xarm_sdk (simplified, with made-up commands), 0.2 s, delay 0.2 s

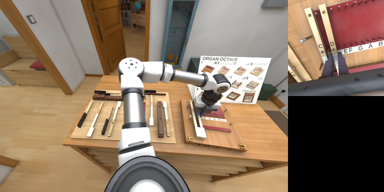R 611 -281 962, 0 0 -100, -8 -100 0, 11. Base. Camera 251 6 1459, 70 5 -71, 7 -100 0
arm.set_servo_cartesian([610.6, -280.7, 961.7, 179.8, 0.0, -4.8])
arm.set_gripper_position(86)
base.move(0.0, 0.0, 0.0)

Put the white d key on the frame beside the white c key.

arm.set_servo_cartesian([610.6, -280.6, 964.7, 179.8, 0.0, -4.7])
arm.set_gripper_position(205)
base.move(-0.1, 0.0, 0.0)
